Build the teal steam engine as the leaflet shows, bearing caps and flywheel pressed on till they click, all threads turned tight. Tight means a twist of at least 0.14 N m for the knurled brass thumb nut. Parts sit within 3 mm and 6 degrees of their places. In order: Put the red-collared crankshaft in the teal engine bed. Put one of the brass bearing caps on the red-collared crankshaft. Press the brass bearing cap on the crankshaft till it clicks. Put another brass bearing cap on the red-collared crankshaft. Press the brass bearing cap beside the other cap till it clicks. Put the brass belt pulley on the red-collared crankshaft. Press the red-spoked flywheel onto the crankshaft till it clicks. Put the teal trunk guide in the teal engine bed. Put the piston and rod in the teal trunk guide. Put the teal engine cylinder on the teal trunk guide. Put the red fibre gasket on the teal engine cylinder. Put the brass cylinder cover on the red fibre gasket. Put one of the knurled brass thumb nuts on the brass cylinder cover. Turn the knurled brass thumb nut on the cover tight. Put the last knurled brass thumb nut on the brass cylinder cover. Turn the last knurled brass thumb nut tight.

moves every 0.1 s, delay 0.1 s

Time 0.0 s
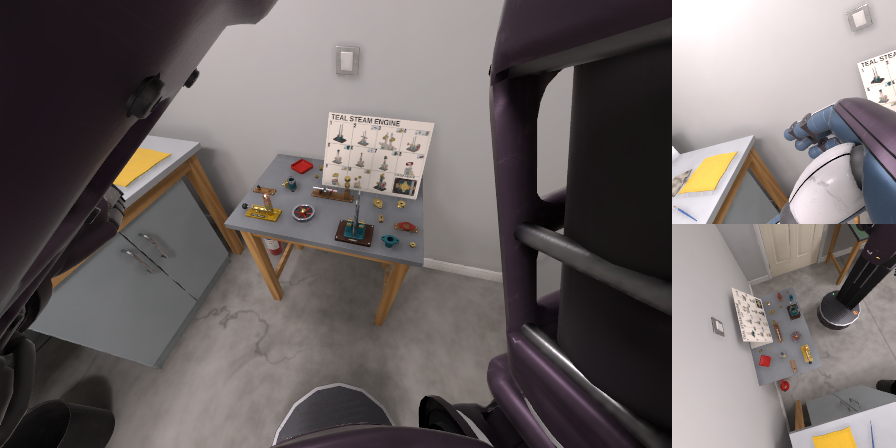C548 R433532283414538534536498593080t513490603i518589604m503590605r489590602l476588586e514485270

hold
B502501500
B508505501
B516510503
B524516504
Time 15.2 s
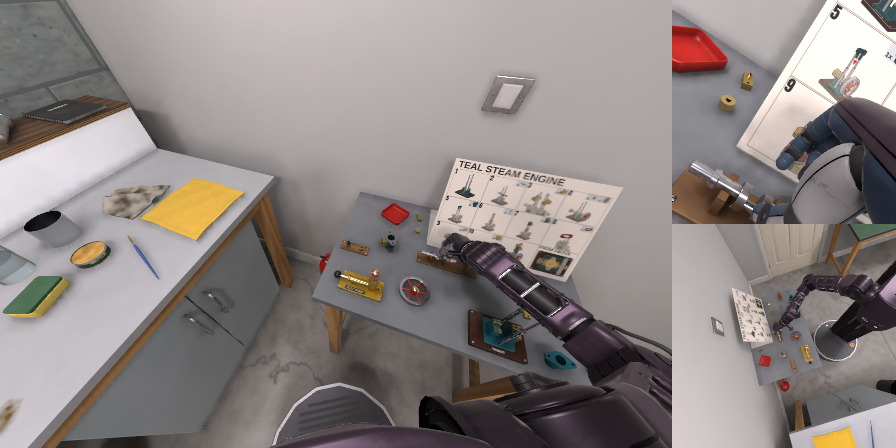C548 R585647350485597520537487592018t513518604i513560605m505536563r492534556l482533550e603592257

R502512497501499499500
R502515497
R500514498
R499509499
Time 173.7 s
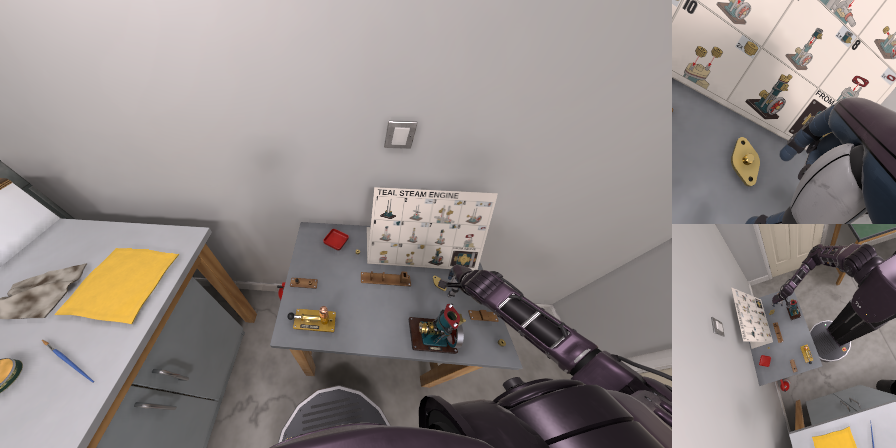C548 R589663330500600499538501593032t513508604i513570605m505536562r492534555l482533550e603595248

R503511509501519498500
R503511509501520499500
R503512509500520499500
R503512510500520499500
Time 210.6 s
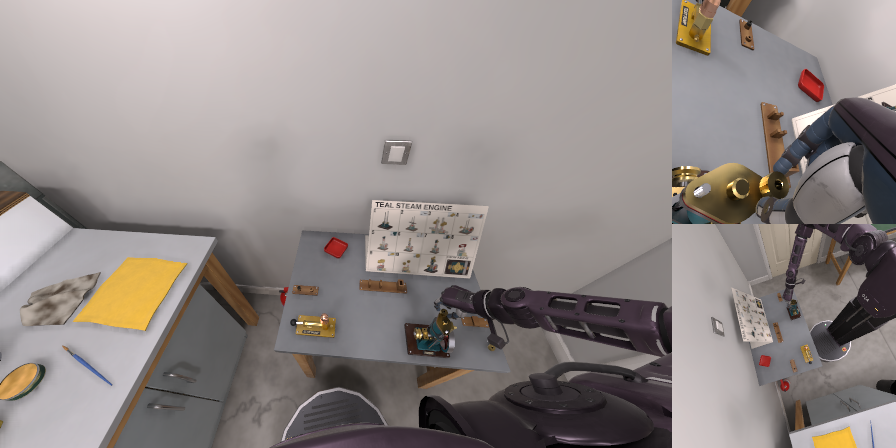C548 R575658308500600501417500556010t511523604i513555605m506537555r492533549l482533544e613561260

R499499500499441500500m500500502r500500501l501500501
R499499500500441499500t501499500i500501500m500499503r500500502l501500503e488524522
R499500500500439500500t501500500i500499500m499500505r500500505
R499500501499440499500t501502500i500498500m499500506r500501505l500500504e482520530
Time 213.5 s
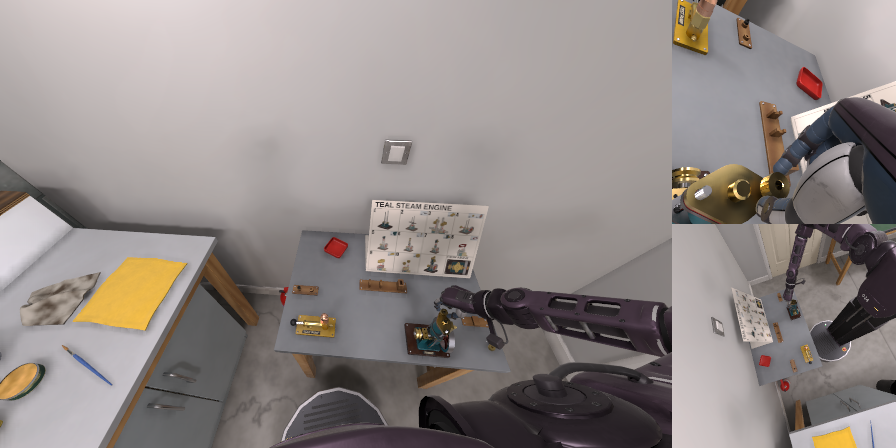C548 R575658308500600501419500558010t512523604i513554605m506538553r492534548l482535543e613561260

R499500501499441500500
R499500500499440499500
R499500500499440499500t501503501i500498501m500499510r499499508l501498507
R499499501500440499500e482519529
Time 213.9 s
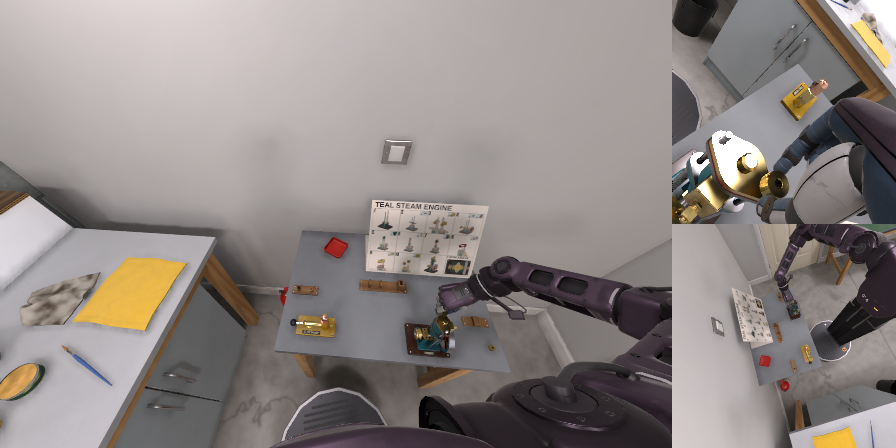C548 R575658307500600501402500478010t512524604i513554605m506538553r492534548l482535543e609571267

R498499501500444499500t501502500i500499500
R498499501500463499500t501507498i501494498m500500501r500501501l500500501e488506520
R499500500499489499500t501511496i502490496m500500497r500500497l500500498
R499500499500520500500t500512496i502489496
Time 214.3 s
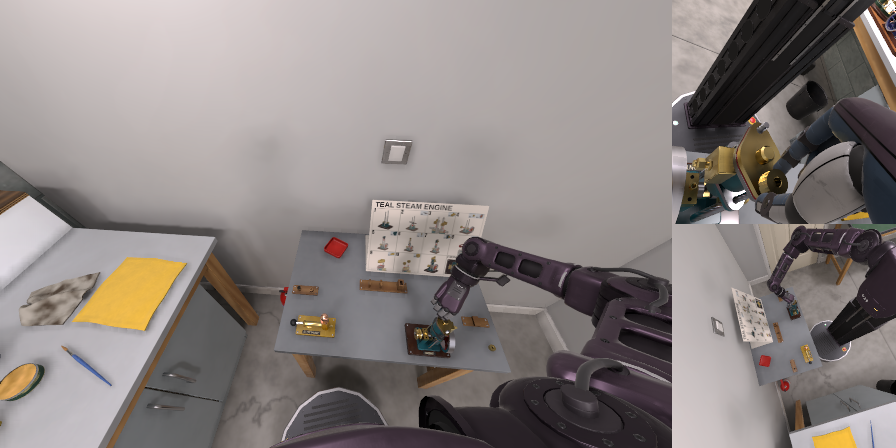C548 R576658307500600501440501420007t513525605i513553605m506536562r491534555l482533549e603576276

R499500499500544500500i502488496m500500497
R499499499500557500500t500513496i501487496m500500497r500500498l501500498
R499499499500560500500t502514496r500500498
R498499500501561500500m500500497r500500498l500500498
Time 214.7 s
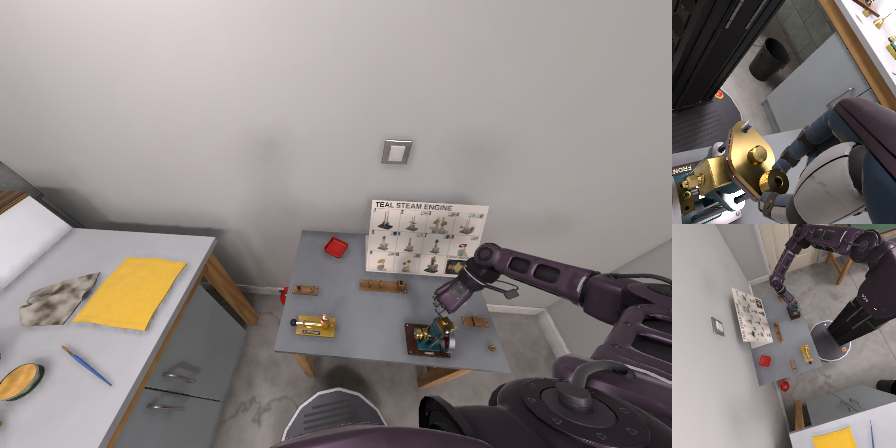C548 R576658307501600500410501456005t511526604i514552605m506536558r491533552l482533547e607573271

R498499500501561501500t504514496i502488496r500500498l500500498
R498499500501560501500
R499499500501561501500t504515495i502489496m500500498r500501498l500501498
R498499500500560501500
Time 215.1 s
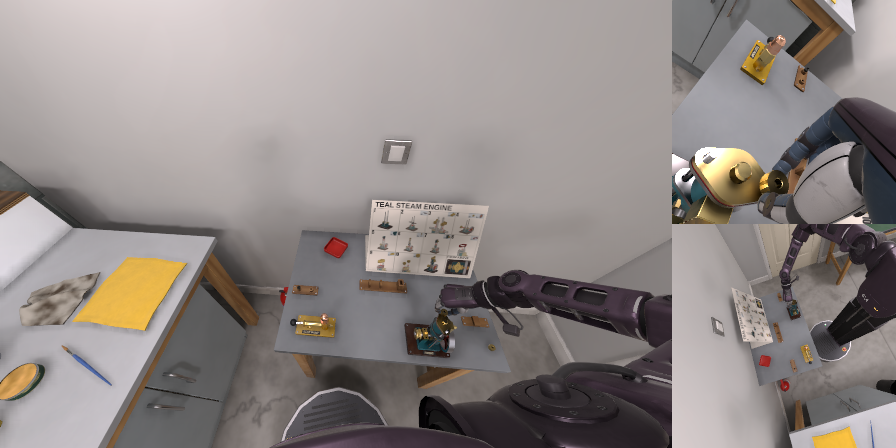C548 R575658308500600500407500537005t512526604i513551605m506536556r492533550l482533545e612564261

R498499500500556500500t502511496i501492497
R498499500500536500500t500503499i500496499m500500501r500500501l500499501
R498499500500512500500t500498500i500501500r500499501l500499501
R497499501500480500500t500496500i500502500
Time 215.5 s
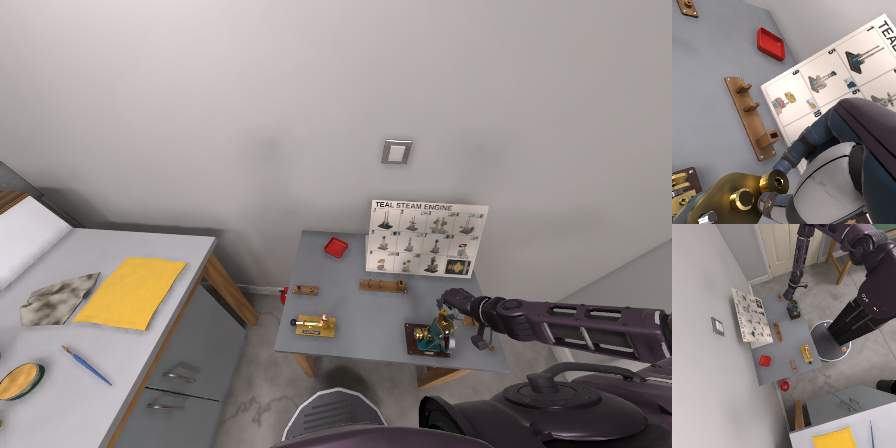C548 R576658307500600500454500589005t512526604i513553605m506537554r492534549l482534543e613560259

R498499501500456499500
R499499501500443499500i500501500
R499500500499441499500
R498500500499441500500m500500502r500500501l501500501
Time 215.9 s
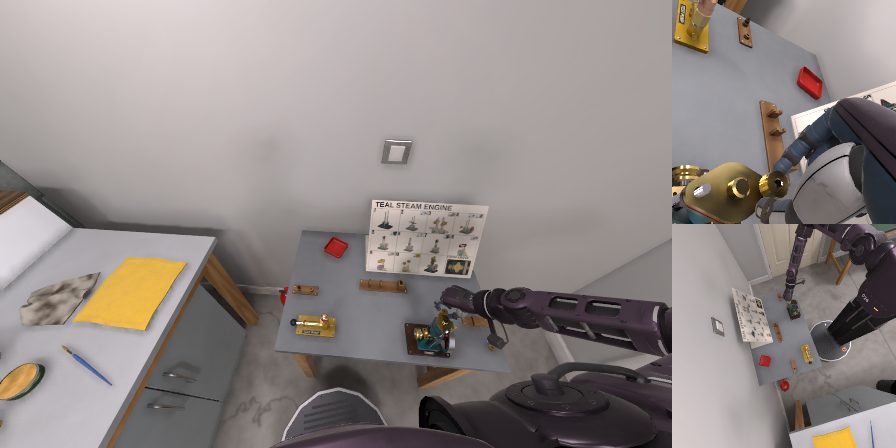C548 R576658308501600501418500558010t512522604i513554605m506537555r492533549l482533544e613561260

R499500500500441500500t501499500i500501500m500501503r500500503l501500503
R499499500500441499500m500500503l500499503
R499499500499441499500t501504500i500497500m499500506r500501505l500500505e483521529
R498500500499440499500
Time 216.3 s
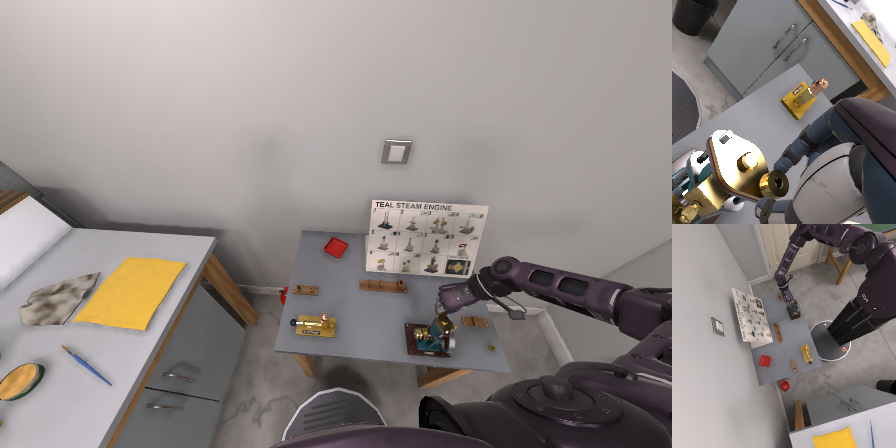C548 R576658307500600501402500479012t512522604i513555605m506537558r492533552l482533547e609571267

R498500501500443499500e482512529
R498500500500463499500t500501500m500500501
R499499500499488499500t500506498i501494498m500500499r500500499l500500499
R499499499499520500500t501511497i502488496m500500497r500500497l500500498
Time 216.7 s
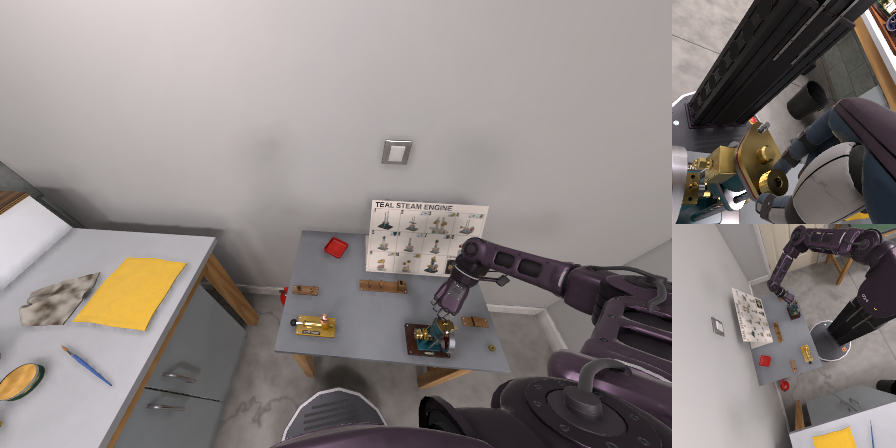C548 R576658307500600501441501420007t513525604i513554605m505536562r492534555l482533550e603576277

R499500499500544500500t501513496i502487495l501500498
R499499499501556500500t501513496i502487496m500500497l501500498
R499499499501560500500t502513496m500500497r500500498l501500498
R499499500501561501500t503513496r500500498
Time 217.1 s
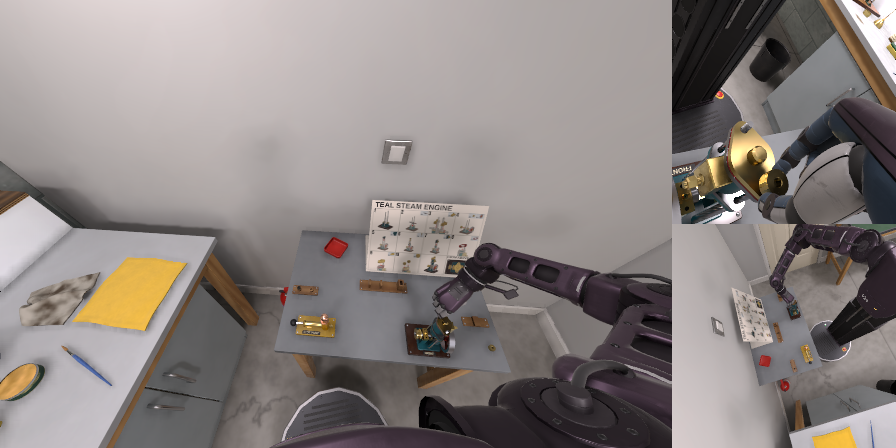C548 R576658307501600500411501455005t511526604i513551604m505537560r492534553l483533548e607573271

R499499500501561501500m500500497r500500498l500500498
R499499500500561501500r500500498l500500498
R499499499500561501500
R498499500501561500500t504513496m500500498r500500498l500500498
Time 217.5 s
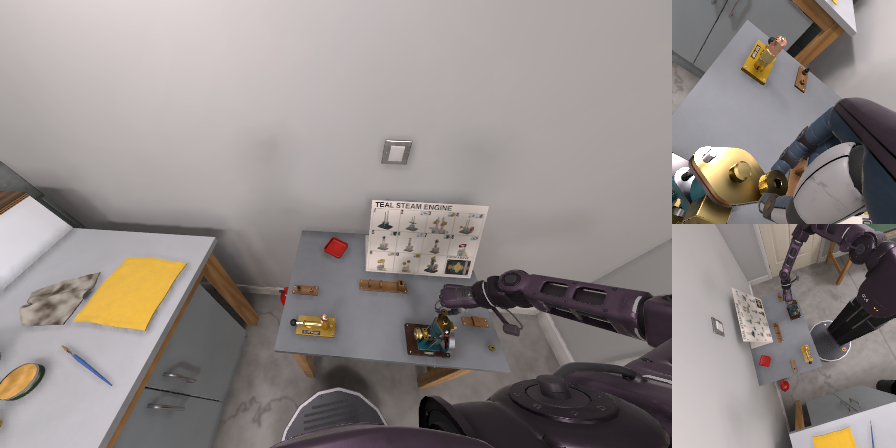C548 R576658308500600500407500537005t511526604i514551605m505537556r492534550l482533546e612564262

R498499499500556500500
R498499499500537500500
R498499499500516500500t504513496m500501498r500501499l500501499
hold
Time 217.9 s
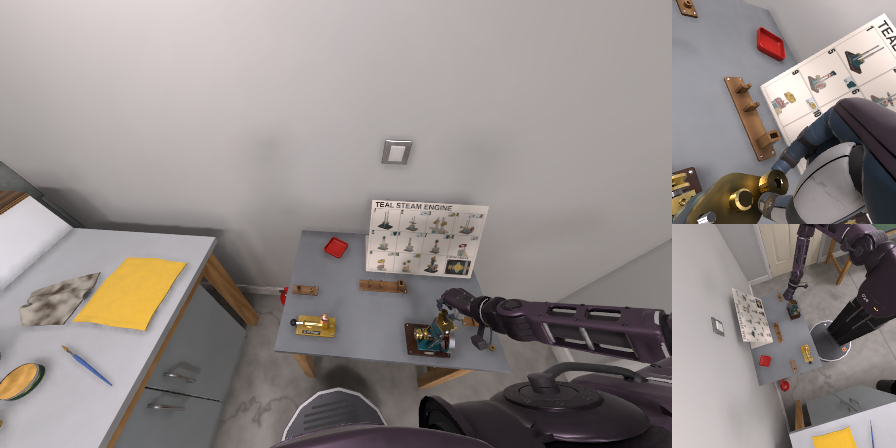C548 R576658307500600500454500589005t512526604i514552605m505537554r492534549l482533544e613560259

hold
Rt504510497i501491497
R498499500500496500500t501503499i500497499
R497499500500476500500t500499500i500501500m500500501
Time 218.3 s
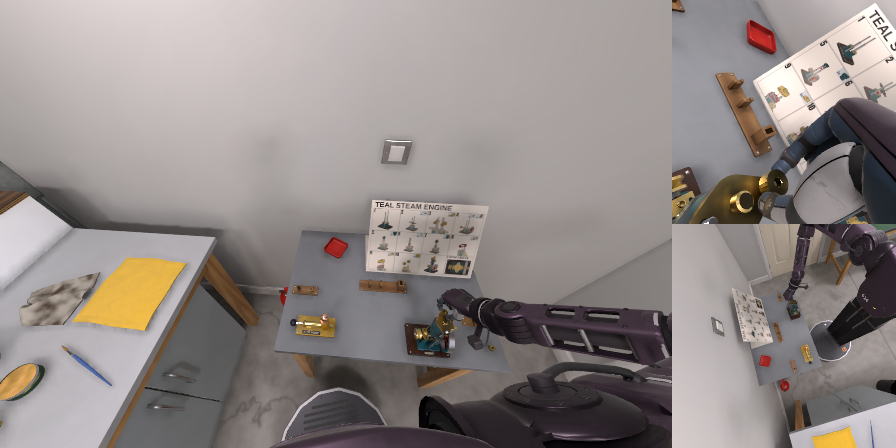C548 R576658307500600501457500590006t512526604i514552605m505538553r492535548l482534543e613560258

R497499501500455500500t500497500i500502500
R498500500500443499500
R499500500500441499500
R500499501499441499500
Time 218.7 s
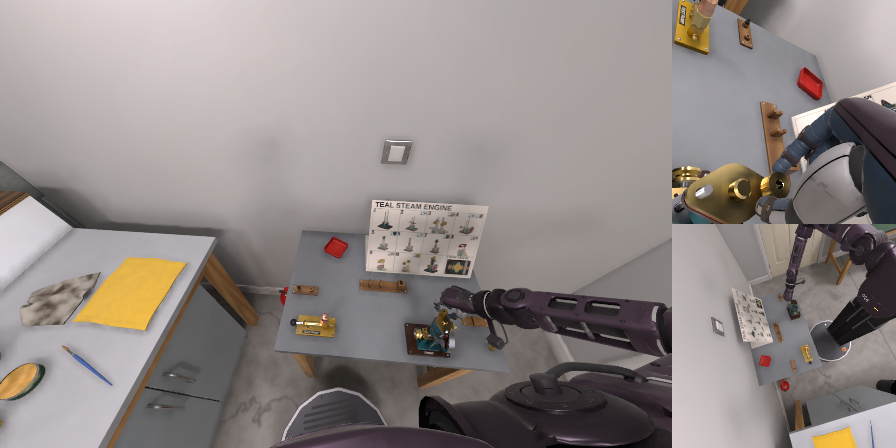C548 R575658308500600501418499558010t512523604i514554605m505538553r492535548l482534543e613562260

R500499501499441499500
R499500501499441499500
R499500500500440500500t500503501i499497500m500499509r500499508l500499507e483524529
R499500500500441500500t501503501
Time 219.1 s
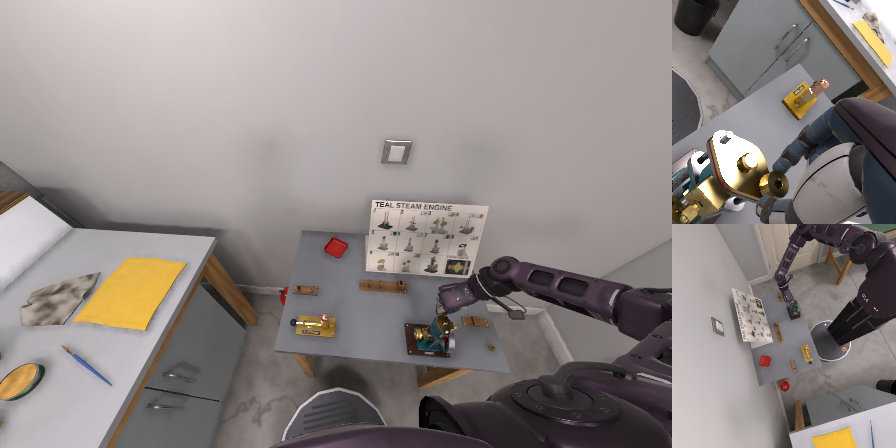C548 R576658307500600501402500478010t512523604i514554605m505538554r492535548l482534543e609571267

R499499501500444499500t501502500i500499500e482513529
R498499501499464499500t501504498i501495498m500500502r499501501l500500501
R498499501499489499500t501510497i502490497m500500498r500500498l500500498
R499500499500520499500t500513496i502486495l501500498
